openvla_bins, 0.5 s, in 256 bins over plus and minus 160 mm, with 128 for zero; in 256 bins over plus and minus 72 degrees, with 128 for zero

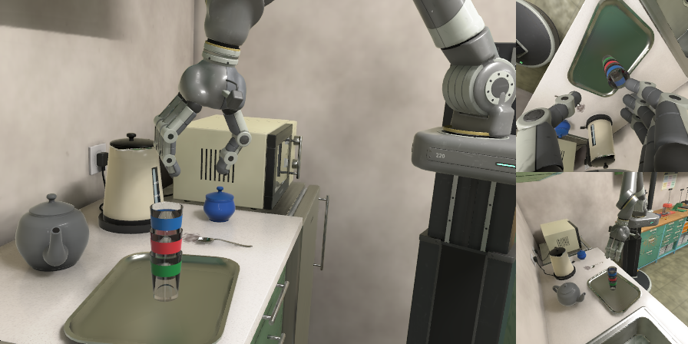R -106 -20 840, -24 92 32, -90 -8 -44, 74, tips 0 -49 175, 30 48 178, 0 48 178, -30 48 178. Camera 425, 5 -97 -22

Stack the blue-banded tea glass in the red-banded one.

132 125 129 128 128 128 124 128 128 128 128 128 128 128 128 128 128 128 128
